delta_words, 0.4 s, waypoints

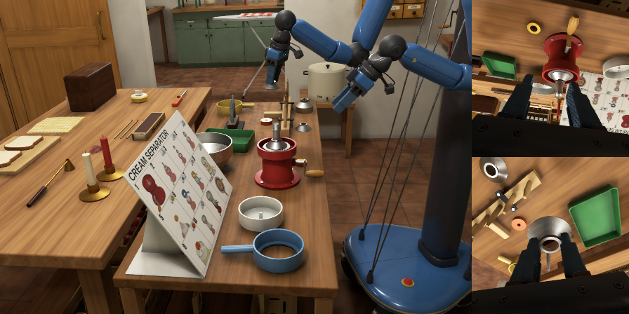R 114 429 1602, -22 97 14, -52 0 -86, 31. L 289 429 1257, -64 76 10, -15 0 -99, 49. Base. Camera 664, -2 42 91, 100 6 0

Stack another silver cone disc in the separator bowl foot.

R left 7 up 10 near 147 tipnear 1 ccw 26 close 31 L right 0 B500500500
